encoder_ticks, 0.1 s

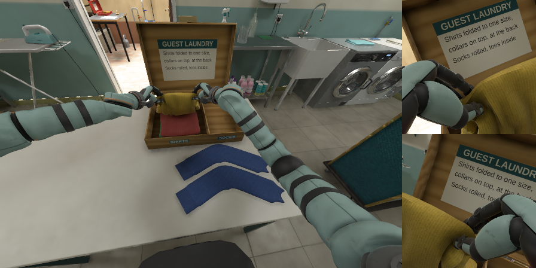R joints 58 26 -19 86 47 -57 56, 700 -72 976, 37 54 -75, 90 0 44, 2, tips 15 35 103, 19 50 106, 8 50 106. L joints 89 54 -80 87 31 -30 112, 699 73 975, 37 -54 -76, -90 1 -44, 2, tips 15 -35 103, 18 -51 106, 1 -49 105. Torso joints 196. Base. Head -9 37. Camera 177 -13 1313, 66 -12 -74, -15 -99 3
2703,2348,1827,3025,2585,1399,2690,2,15,35,103,19,50,106,8,50,106,3059,2658,1133,3042,2403,1712,3326,2,15,-35,103,18,-51,106,1,-49,105,196,0,0,2048,1950,2472

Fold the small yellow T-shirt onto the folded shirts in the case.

2737,2342,1835,2967,2596,1455,2655,0,19,71,80,16,22,90,4,35,97,3055,2638,1160,2987,2383,1752,3320,0,19,-69,80,15,-21,89,4,-35,97,196,0,0,2048,1949,2472
